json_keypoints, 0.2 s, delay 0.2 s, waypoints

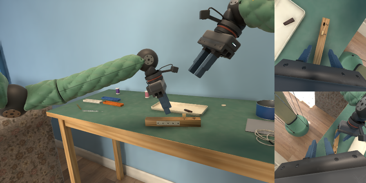R 711 -152 239, -32 54 -78, 66 72 23, 26. L 800 -11 74, 12 -32 -94, -93 -36 0, 56. Camera 165 -311 328, 80 55 -24, 55 -83 -9
{"right": {"points": [749.6, -216.7, 331.9, 695.6, -168.2, 233.7, 725.9, -135.1, 244.2]}, "left": {"points": [784.9, 27.6, 186.9, 764.4, -24.3, 74.0, 835.4, 3.0, 74.2]}}

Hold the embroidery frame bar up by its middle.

{"right": {"points": [750.0, -216.6, 332.9, 696.4, -168.8, 234.1, 726.3, -135.5, 244.7]}, "left": {"points": [788.1, 23.0, 172.1, 767.0, -28.2, 59.0, 838.3, -1.5, 59.3]}}
